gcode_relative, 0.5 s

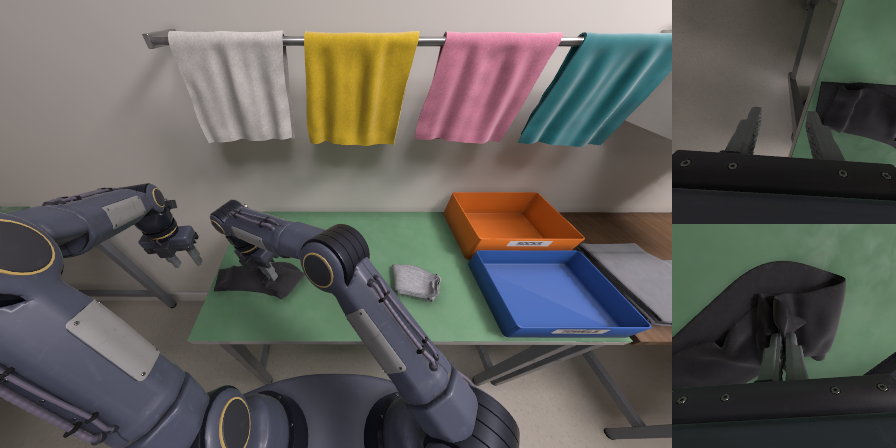R 418 194 35, -13 -28 -95, -40 -86 31, 3. L 431 429 88, 0 0 -100, 14 -99 0, 48. Base. Head 0 45. Camera 54 2 622, 71 0 -71, 0 -100 0

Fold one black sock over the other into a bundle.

T1 G91 G1 X3.6 Y9.2 Z-2.1 A0.0 B0.0 C0.0 S29.6
